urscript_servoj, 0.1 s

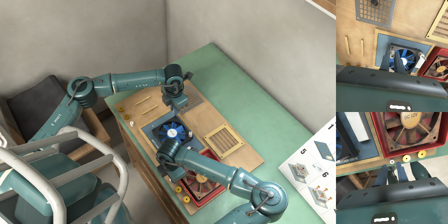R joints 94 31 -99 122 -91 82 116, 339 -74 871, 0 0 -100, -42 -91 0, 26. L joints 94 10 -93 61 -86 89 26, 565 40 920, 1 -1 -100, -42 -91 0, 13. Torso joints 331. Base. Camera 39 -272 1854, 45 30 -84, 51 -86 -3
servoj([1.6343, 0.5395, -1.7307, 2.1356, -1.5917, 1.4342, 2.0271]) # right
rq_move(195) # right
servoj([1.6373, 0.1696, -1.6185, 1.0582, -1.4968, 1.5618, 0.4549]) # left
rq_move(226) # left
set_torso([0.331])
set_base([0.000, 0.000, 0.0000])

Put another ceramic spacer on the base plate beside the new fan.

servoj([1.6119, 0.1706, -1.6292, 1.0611, -1.5111, 1.5359, 0.4562]) # left
rq_move(255) # left
